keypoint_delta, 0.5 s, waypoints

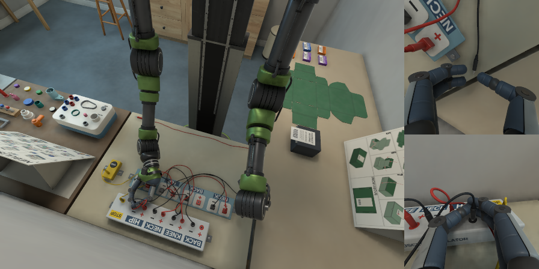R -207 741 140, -36 8 -93, -93 -4 36, 0, tips 0 -4 142, 12 1 144, -12 6 146. L 228 767 145, 0 100 -1, 82 0 58, 17, tips 0 18 129, 12 -16 131, -12 -16 131. Base. Camera 810, 5 85 52, 100 -6 0

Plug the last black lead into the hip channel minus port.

R502496509519503493483501507t500484504i500517503m500513501 L500499502504500502496500497t500501500i500499500m500499500 B499500499
